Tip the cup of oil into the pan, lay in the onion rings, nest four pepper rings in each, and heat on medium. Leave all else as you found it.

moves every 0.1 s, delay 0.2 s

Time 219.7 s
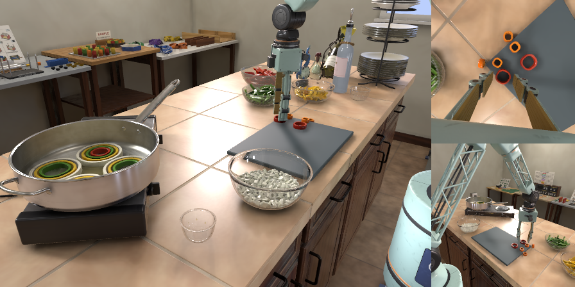C525 R561610551500600500509500400063e613439489

hold
hold
R500500500500500500479
hold
hold
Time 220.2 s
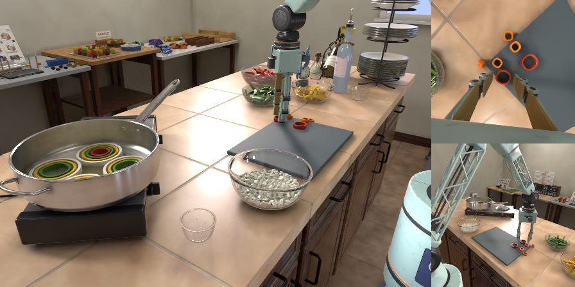C525 R561610551500600500509500400062e613439489

hold
hold
hold
R499496499
R497488497
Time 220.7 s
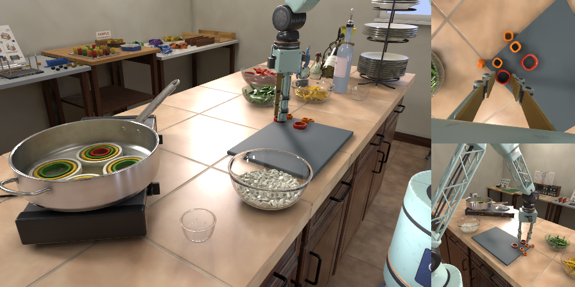C525 R561610551500600500509500400046e613439489

R490478491
R480470482
R470467474
R465468469
R462472467
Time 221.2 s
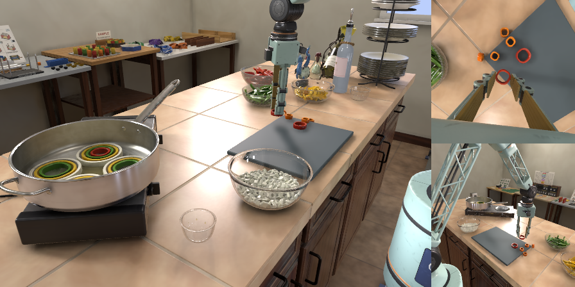C525 R554598544500600501509501400046e615435480

R461473466
R461475465
R460477465
R459478464
R458479464
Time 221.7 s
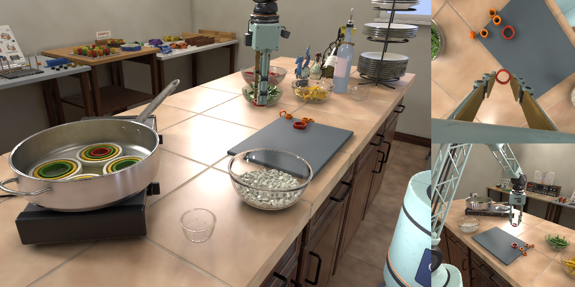C525 R534584527501600502509502400046e612433468

R458481463
R458483462
R458484462
R457486463
R457488463
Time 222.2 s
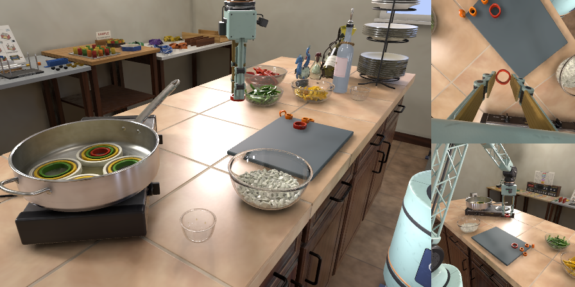C525 R513574508501600502509502400046e605433459

R456489462
R456490461
R456491461
R456493462
R456494462
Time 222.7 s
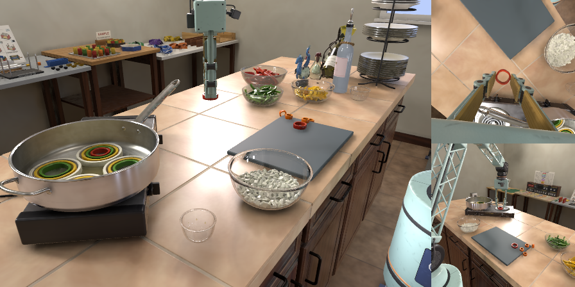C525 R491568488501600501509501400046e593437452

R456494461
R456494461
R456494461
R456494462
R456495462
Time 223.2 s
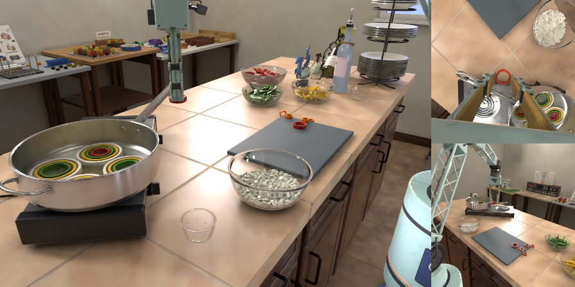C525 R471564470501600501509501400046e582443447

R455496462
R455499461
R455502461
R455505461
R455508462
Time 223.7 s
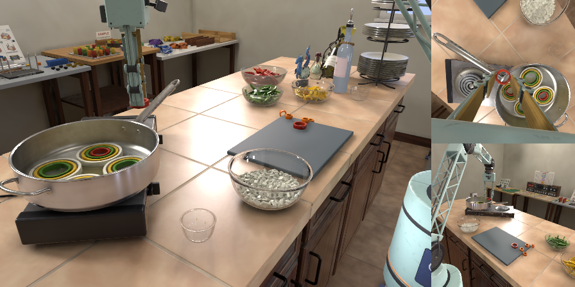C525 R446562448501600501509501400046e561456437

R456512462
R457517463
R458523464
R460529466
R462533468
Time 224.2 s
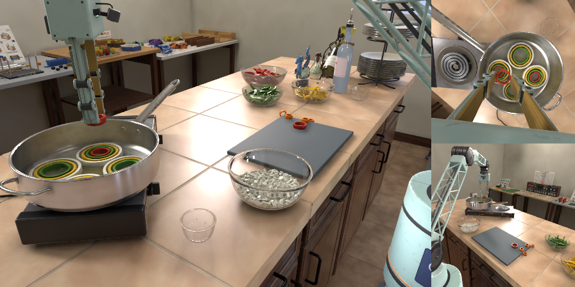C525 R425567429501600501509501400046e541475428

R465534470
R471531476
R480527484
R489518493
hold
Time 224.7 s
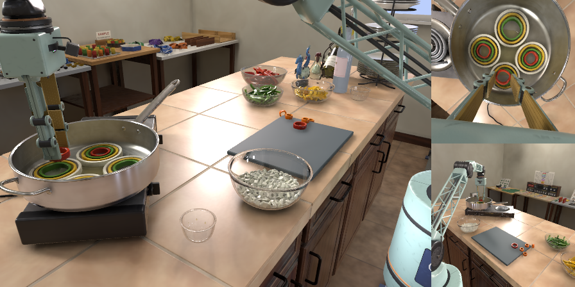C525 R409582415501600501509501400046e526496421

R499502500
hold
hold
R501506500
R501511500
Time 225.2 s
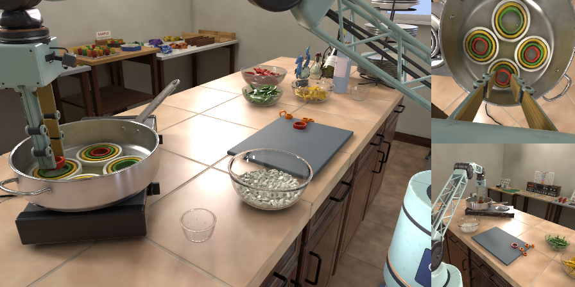C525 R408584415500600500509500400046e526496421

R500513500
R500510500
R500506500
hold
hold
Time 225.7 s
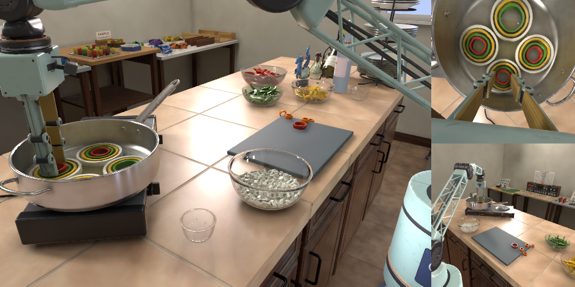C525 R408589415500600500509500400046e526496421

hold
hold
hold
R500501500500500500516
hold
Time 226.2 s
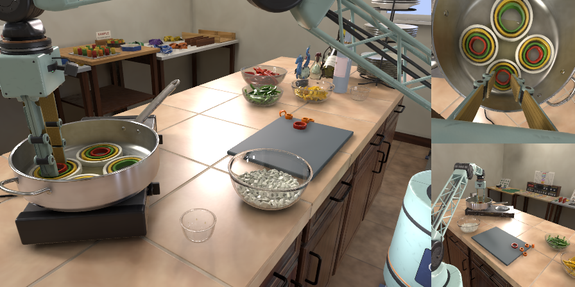C525 R408589415500600500509500400046e526496421

hold
hold
hold
hold
R501496501
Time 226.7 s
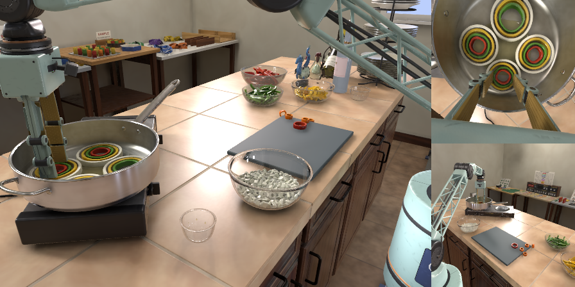C525 R408589415500600500509500400062e526496421

R503488502
R509476506
R518465512
R527460519
R533460524
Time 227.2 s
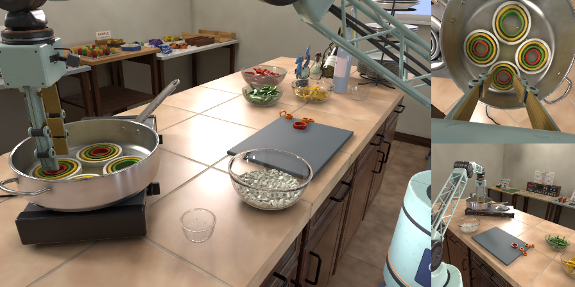C525 R412581417500600500509500400063e530490422

R538468528
R542478530
R546487532
R547492534
R547496534
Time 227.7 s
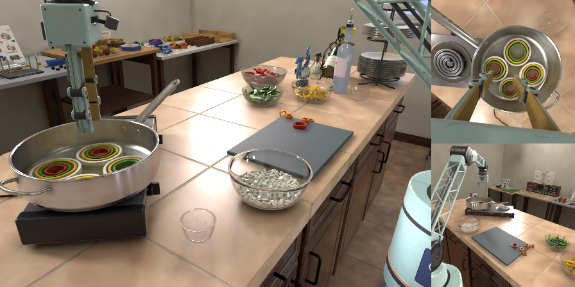C525 R432567431499600500509500400063e550466430

R547500534
R547503533
R548504534
R547505534
R547505534
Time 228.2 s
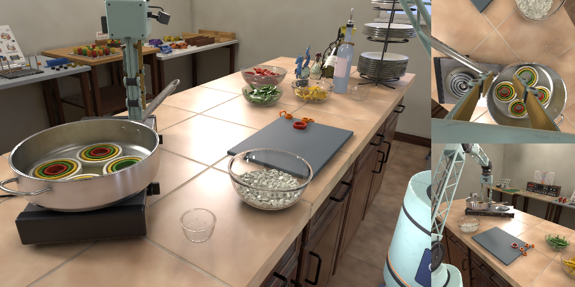C525 R454567447498600499509499400063e567452436

R546506534
R547505534
R547506534
R547506534
R547506534
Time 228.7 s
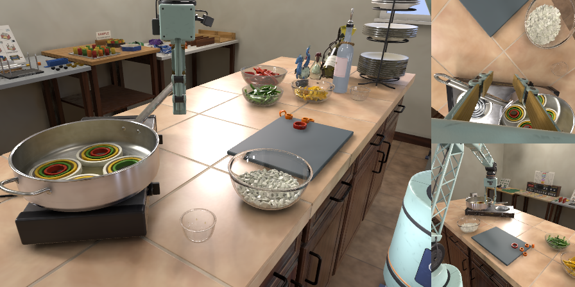C525 R478570464498600499509499400063e585440443

R547506534
R547506534
R546507533
R547507533
R547508534
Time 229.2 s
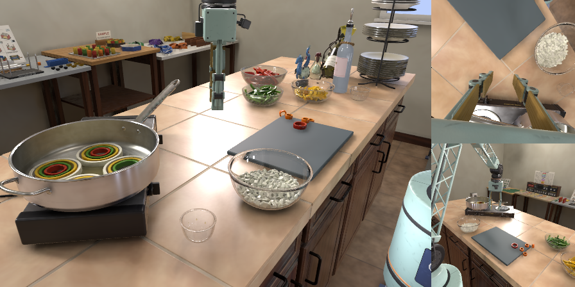C525 R505574483498600499509499400063e604432450

R546509534
R546510534
R546511534
R546512534
R546512534
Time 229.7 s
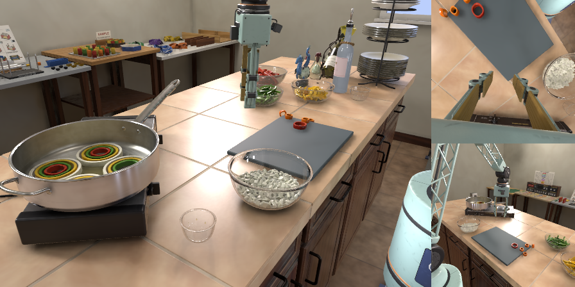C525 R529579500498600499509499400063e616428455

R546513533
R546514533
R545515533
R545516533
R545518534
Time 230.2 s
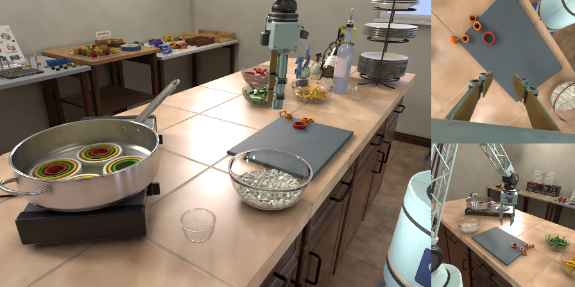C525 R551585515498600498509498400063e624427459

R543519532
R541521531
R533520525
R522519517
R511514509
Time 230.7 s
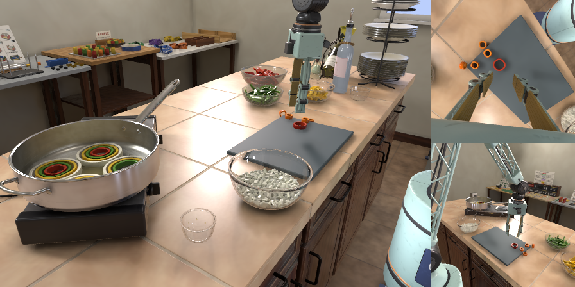C525 R574596532498600498509498400063e630428470

hold
hold
hold
hold
R500507501
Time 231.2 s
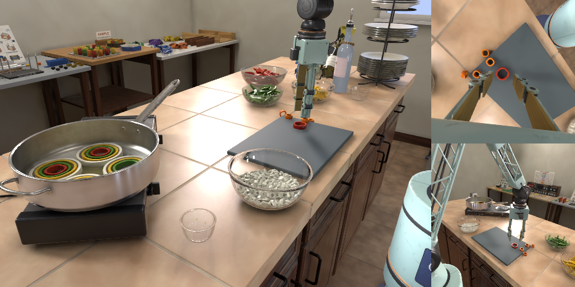C525 R577599534500600500509500400063e629429472

R500514501
R499521501
R499522501
R499519501
R500513501
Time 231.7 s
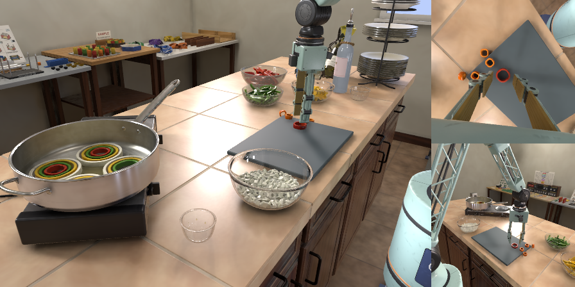C525 R577605534500600500509500400063e626430475

R500506500
R500502500
hold
hold
R500500500500500500479
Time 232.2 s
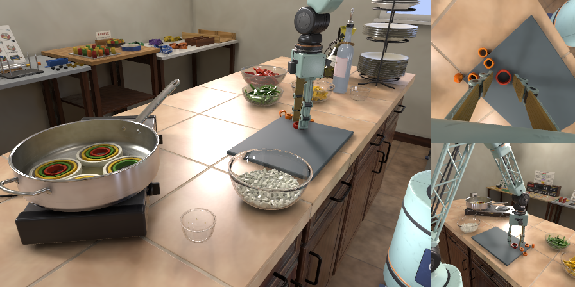C525 R577610535500600500509500400063e623432479

hold
hold
hold
R500499500
R498492498
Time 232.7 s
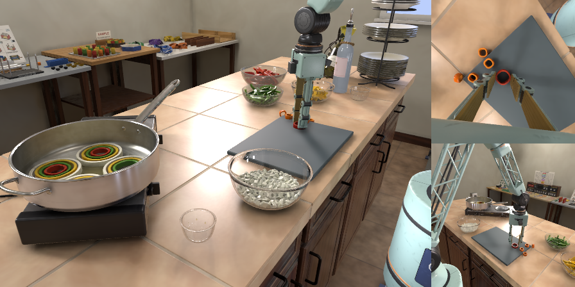C525 R577610535500600500509500400046e623432479

R495483495
R485474487
R476470478
R468470471
R464473467
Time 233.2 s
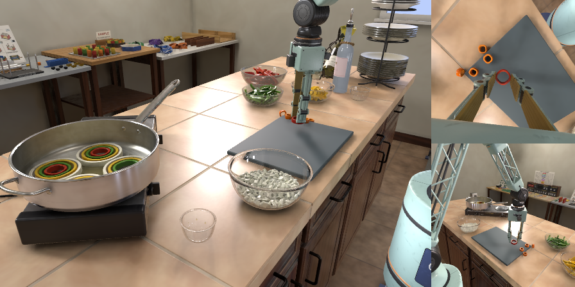C525 R573602531500600501509501400046e625430474

R461476465
R460478464498500501500
R460480464
R460481463
R459482463
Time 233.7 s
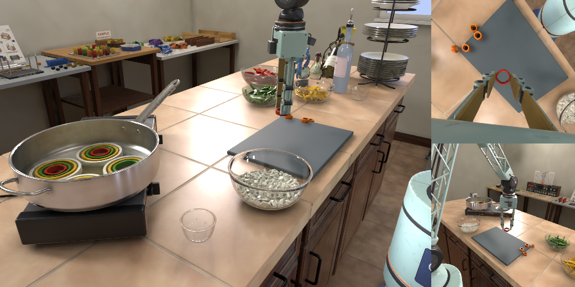C525 R552588512501600502509502400046e624427458

R459484463
R458486463
R458487462
R458487461
R458487462
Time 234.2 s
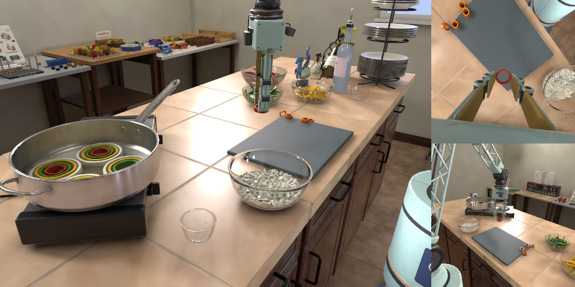C525 R533580495501600502509502400046e619427452

R457489462
R457490462
R457491462
R458491461
R457491461
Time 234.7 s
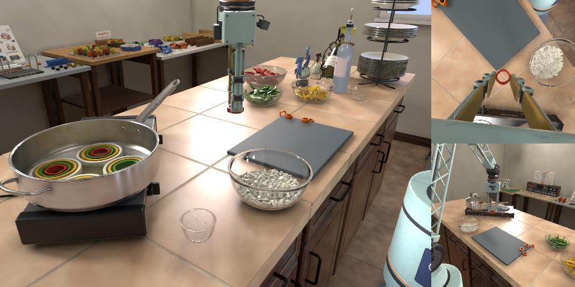C525 R509573474501600502509502400046e607430444

R457491462
R457491462
R457492462
R457491461
R457491462
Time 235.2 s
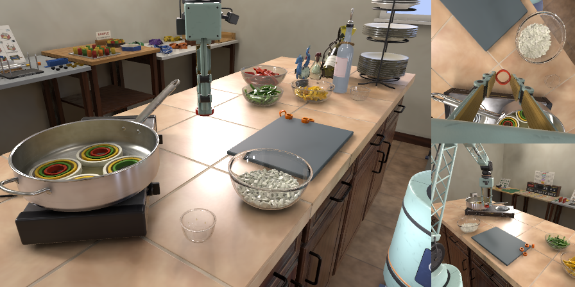C525 R490568456501600502509501400046e597434439

R457493462
R456495462
R456499461
R457505462
R459516464
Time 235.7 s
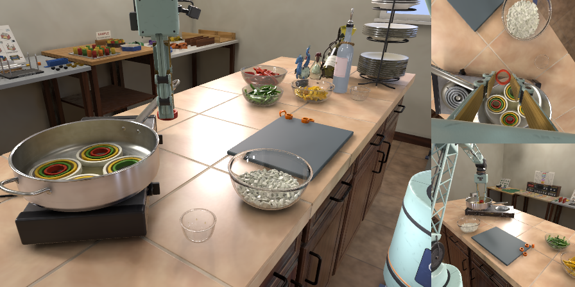C525 R468564436501600501509501400046e581442432

R462526468
R470537475
R480544483
R490539492
R497528498
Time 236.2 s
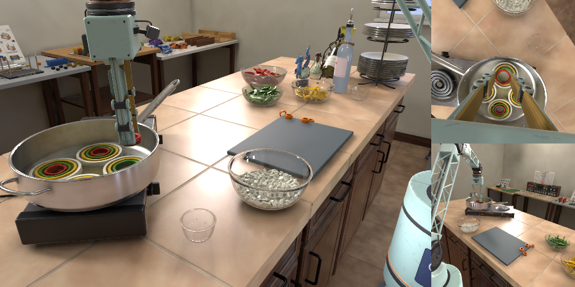C525 R450575420502600501509501400046e563454424

R500514501
hold
hold
hold
R500506500
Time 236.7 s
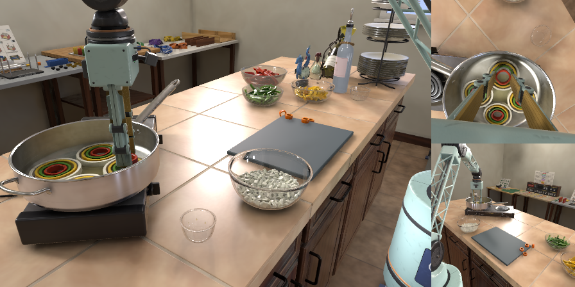C525 R449585418500600500509500400046e559458423

R500510500
R500512499
R500510500
R500506500
R500503500
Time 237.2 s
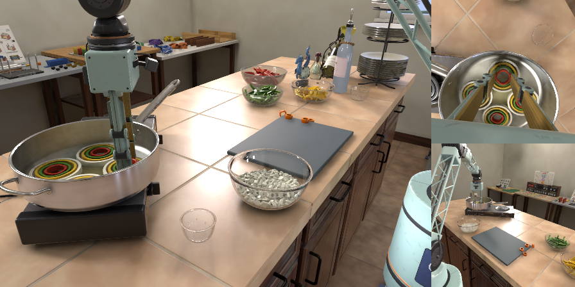C525 R449589418500600500509500400046e558459423

hold
hold
hold
hold
R500501500500500500513
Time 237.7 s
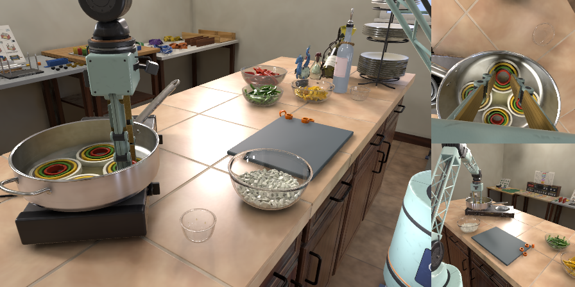C525 R449589418500600500509500400046e557459423

hold
hold
hold
R500499500
R500492500
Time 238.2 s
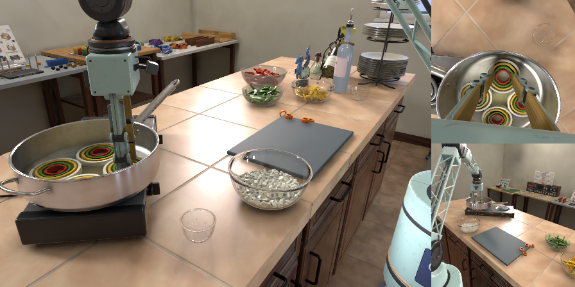C525 R449589418500600500509500400059e557459423

R501482501
R503467502
R505457505
R511450511
R518453517
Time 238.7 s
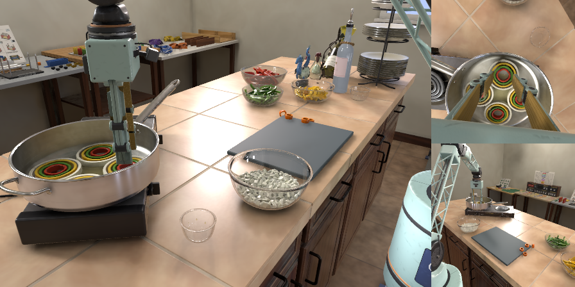C525 R449580419500600500509500400059e560457424

R526461525
R533471531
R537484536
R540494538
R541503538
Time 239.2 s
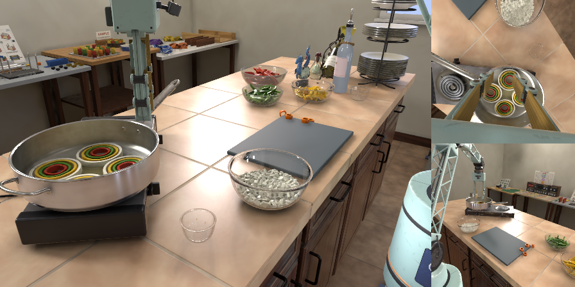C525 R464560432499600500509500400059e578443430

R540508538
R540512538
R541514539
R540513538
R540513538
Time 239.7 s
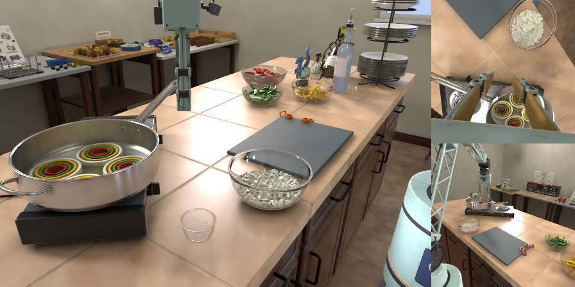C525 R482563450499600499509499400059e591436437

R540513538
R540513538
R540513539
R541513538
R540513538
